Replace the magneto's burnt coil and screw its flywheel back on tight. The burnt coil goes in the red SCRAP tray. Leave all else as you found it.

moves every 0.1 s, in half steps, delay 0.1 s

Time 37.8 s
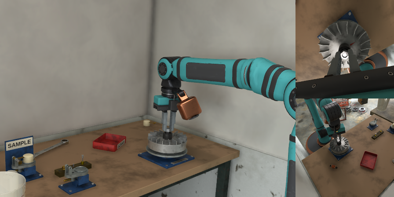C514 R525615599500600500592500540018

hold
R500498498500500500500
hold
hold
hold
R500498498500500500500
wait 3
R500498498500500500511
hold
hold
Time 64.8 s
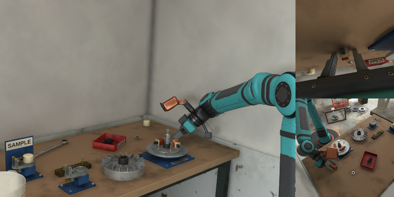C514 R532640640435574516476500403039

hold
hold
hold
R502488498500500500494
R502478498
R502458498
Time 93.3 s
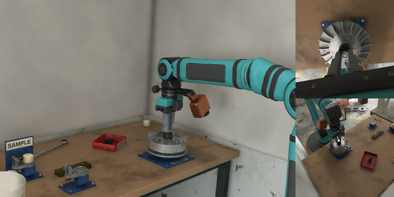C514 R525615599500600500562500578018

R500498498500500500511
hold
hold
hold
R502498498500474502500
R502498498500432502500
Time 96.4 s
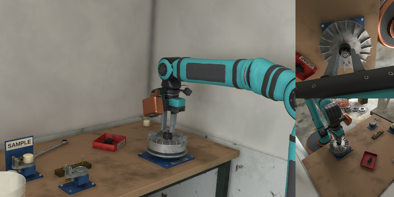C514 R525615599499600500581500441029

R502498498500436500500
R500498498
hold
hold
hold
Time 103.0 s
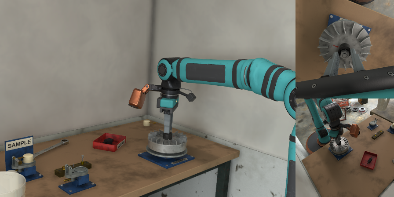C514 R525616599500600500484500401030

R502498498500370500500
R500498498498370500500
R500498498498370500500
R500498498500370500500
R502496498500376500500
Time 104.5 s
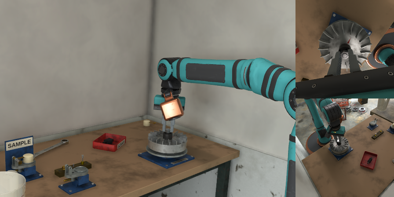C514 R525616599500600500599500485019

R500498498500544500500
R500498498500588500500
R500498498500620502500
R500498498500630502500
R500498498500630500500
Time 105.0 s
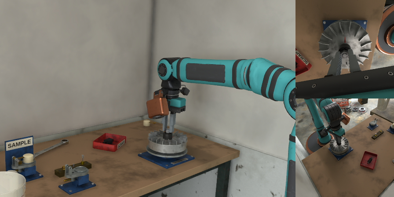C514 R525616599500600500578500438019

R500498498500630500500
R500498498502630500500
R500498498502630500500
R500498498502630500500
R500498498502632500500
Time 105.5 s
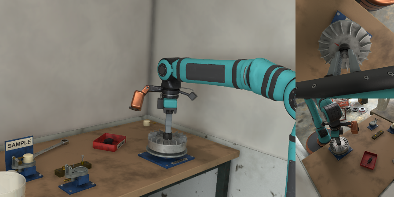C514 R525616599500600500490500401019

R500498498502632500500
R500498498502632500500
R500498498502630500500
R500498498502630500500
R500498498500630500500
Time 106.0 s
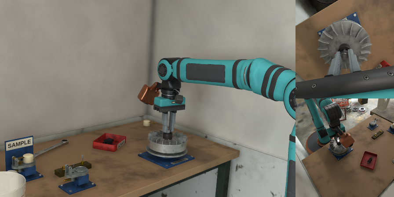C514 R525616599500600500410500456019

R500498498500630500500
R500498498500630500500
R500498498502630500500
R500498498502632500500
R502498498500632500500
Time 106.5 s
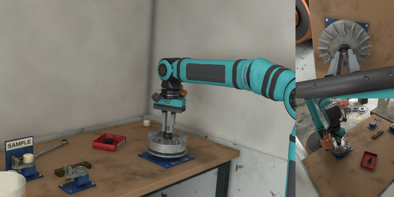C514 R525616599500600500415500552019

R502498498500632500500
R502498498500630500500
R502498498500630500500
R502498498500630500500
R502498498500630500500
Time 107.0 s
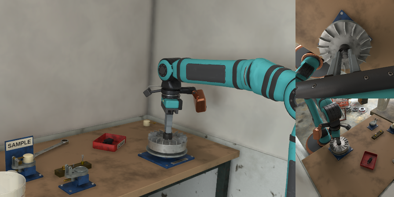C514 R525616599500600500498500600019

R502498498500624500500
R502498498500586500500
R502498498500544500500
hold
hold
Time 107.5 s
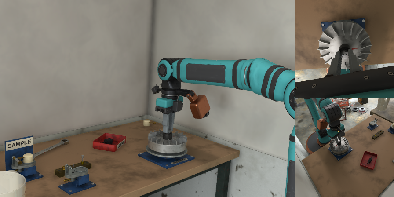C514 R525616599500600500562500578019

hold
R502498498500498500511
hold
hold
R500498496500500500500
R500498496500476500500
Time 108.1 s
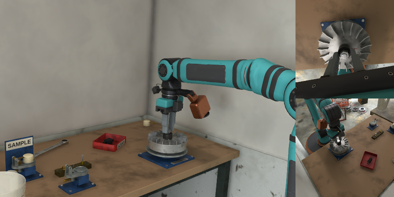C514 R525616599500600500562500578030

R500496496500434500500
R500496498500394500500
R500496498500374500500
R502498498500368500500
R502498498502368500500
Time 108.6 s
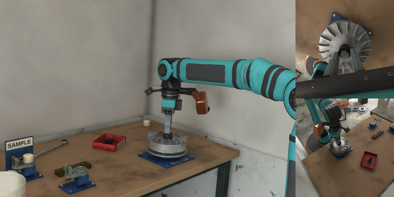C514 R525616599500600500505500600030

R502498498502368500500
R500498498502370500500
R500498498500370500500
R500498498500370500500
R502496496500370500500
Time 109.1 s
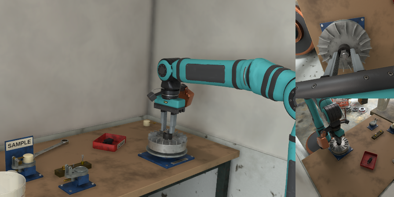C514 R525616599500600500418500557030

R502496496502370502500
R502496496500370502500
R502498498500368502500
R500498498500368500500
R500498498502368500500
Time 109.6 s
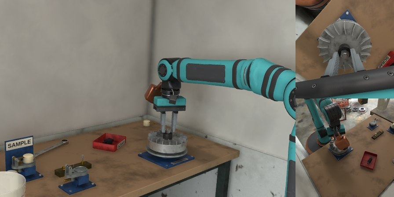C514 R525616599500600500408500461030

R500496498500370500500
R502498498500370500500
R502498498500370500500
R502498498500370502500
R500496496500370500500
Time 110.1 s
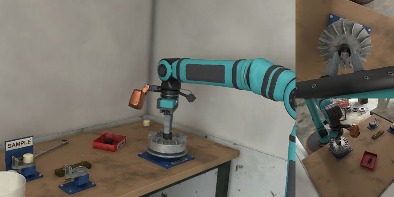C514 R525616599500600500484501401030

R500498498500370500500
R500498498500368500500
R502498498498368500500
R502498498500370500500
R500498498500370498500
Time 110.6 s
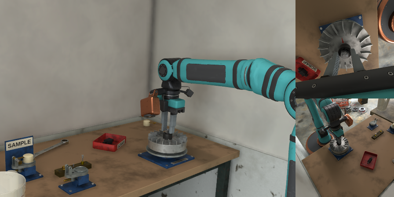C514 R525616599500600500575500434030

R500498498500394500500
R500496498500436498500
R502498498500476500500
hold
hold
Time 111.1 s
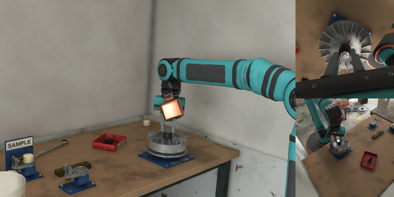C514 R525616599500600500599500486030

hold
R500496498500502500471
hold
R500496496500500500500
hold
R500498496500524500500
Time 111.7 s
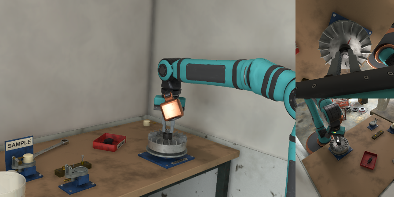C514 R525616599500600500599500485019

R500498496500566500500
R500498496500606500500
R500498496500626500500
R500498496500632500500
R500498498500632500500
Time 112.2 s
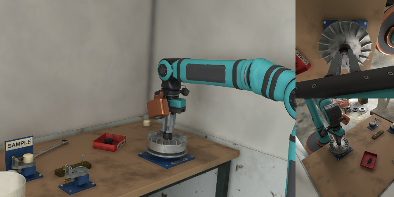C514 R525616599500600500579500439019

R500498498500632500500
R500498498500632500500
R500498498500632500500
R500498498500632500500
R500498498500632500500
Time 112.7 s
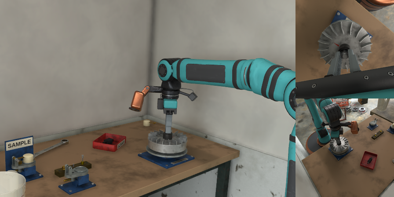C514 R525616599500600500490500400019

R500498498500632500500
R500498498500632500500
R500498498500632500500
R500498498500632500500
R500498498500632500500
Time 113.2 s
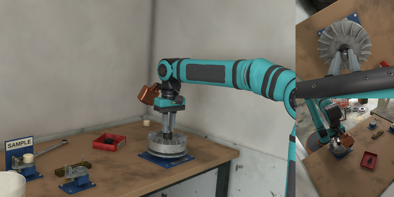C514 R525616599500600500411500455019

R500498498502632500500
R500498498502632500500
R500498498500630500500
R500498498500630500500
R502498498500630500500
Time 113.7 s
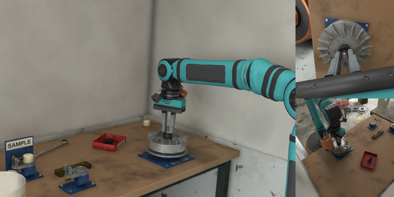C514 R525616599500600500415500552019

R502498498500632500500
R502498498500632500500
R502498498500632500500
R502498498500630500500
R502498498500630500500
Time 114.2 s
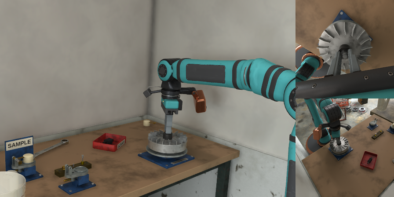C514 R525616599500600500499500600019

R502498498500606500500
R502498498500564500500
hold
hold
hold
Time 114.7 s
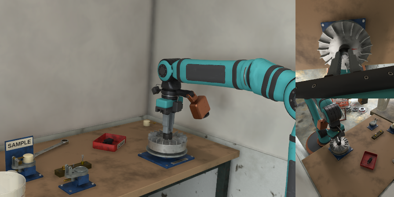C514 R525617599500600500562500578019

R502498496500500500511
hold
hold
R500496498
R500496498500492500500
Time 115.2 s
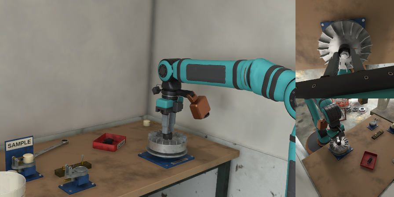C514 R525617599500600500562500578030

R500498498500456500500
R500498498500412500500
R500498498500380500500
R500496498502370500500
R502498498502368500500
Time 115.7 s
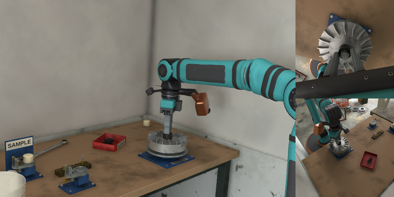C514 R525617599500600499515501599030

R502498498502368500500
R502498498500370500500
R500498498500370500500
R500496496500370500500
R502496496502370500500
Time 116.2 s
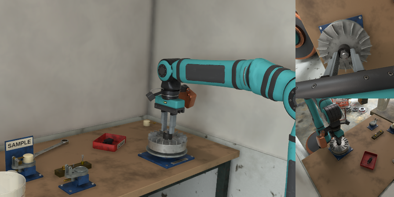C514 R525617599500600499424501565030

R502496496502370502500
R502498498502370502500
R500498498500368500500
R500498498500368500500
R500498498500368500500
